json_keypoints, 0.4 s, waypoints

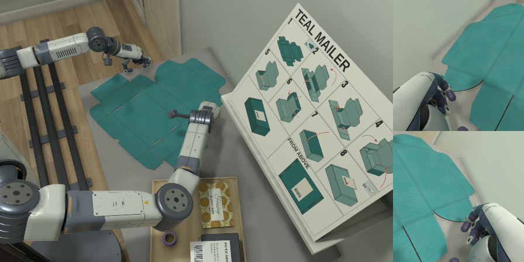R 697 -124 32, 10 7 -99, 83 55 12, 27, tips 16 18 107, 16 76 108, 6 44 75, -10 40 67, -21 39 60. L 673 252 32, 11 -5 -99, -89 44 -12, 27, tips 16 -18 106, 16 -76 107, 6 -44 74, -10 -40 66, -21 -39 60. Base. Camera 170 -659 1096, 37 41 -83, 74 -67 0
{"right": {"points": [685.6, -132.5, 151.1, 677.9, -137.2, 29.1, 716.9, -111.4, 34.8], "thumb": [16.0, 17.7, 106.6], "index": [16.1, 75.9, 107.7], "middle": [6.2, 43.6, 74.6], "ring": [-9.9, 40.2, 66.6], "little": [-21.4, 39.2, 59.7]}, "left": {"points": [660.4, 258.9, 151.6, 652.4, 262.9, 29.6, 694.3, 241.9, 35.3], "thumb": [16.1, -17.7, 106.3], "index": [16.1, -76.0, 107.4], "middle": [6.1, -43.8, 73.9], "ring": [-9.8, -40.2, 66.4], "little": [-21.3, -39.0, 59.6]}, "base": [0.0, 0.0, 0.000]}

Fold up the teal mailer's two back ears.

{"right": {"points": [685.5, -132.5, 143.1, 677.8, -137.2, 21.1, 717.1, -111.4, 26.8], "thumb": [15.9, 17.4, 106.5], "index": [15.6, 76.0, 107.8], "middle": [6.2, 43.6, 74.9], "ring": [-10.0, 40.2, 66.7], "little": [-21.2, 39.2, 59.9]}, "left": {"points": [660.0, 259.3, 144.0, 652.4, 263.5, 22.0, 694.3, 242.5, 27.8], "thumb": [16.0, -17.2, 106.0], "index": [15.8, -76.2, 107.4], "ring": [-9.9, -40.0, 66.6], "little": [-21.4, -39.0, 59.5]}}
